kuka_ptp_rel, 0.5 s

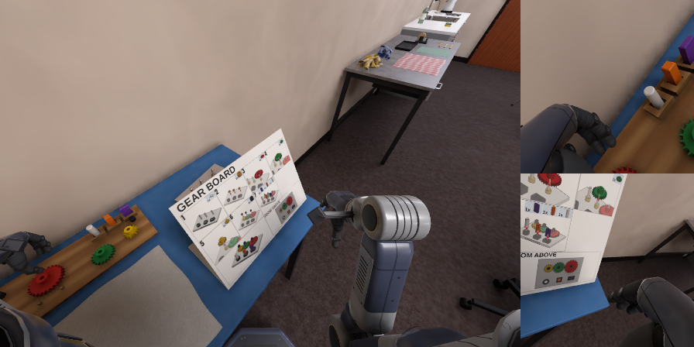R joints -9 18 6 135 -4 -115 0, 387 -181 1010, 0 0 -100, 100 0 0, 96, tips 15 -12 123, 21 106 124, 4 106 125, -13 107 122, -28 104 102. L joints 82 29 -16 96 30 -92 -28, 316 586 938, 0 0 -100, -89 -46 0, 42, tips 15 -19 124, 24 -75 125, 6 -75 125, -10 -40 66, -21 -39 59. Torso joints 614. Base. Head 0 46. Camera 113 2 1477, 70 0 -72, 0 -100 0

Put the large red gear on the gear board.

R: PTP_REL {A1 0.02, A2 -0.02, A3 0.02, A4 -0.04, A5 0.02, A6 0.05, A7 -0.01}
L: PTP_REL {A1 2.93, A2 -2.02, A3 1.71, A4 -5.21, A5 0.83, A6 4.67, A7 -7.17}
L: GRIP(41.3)
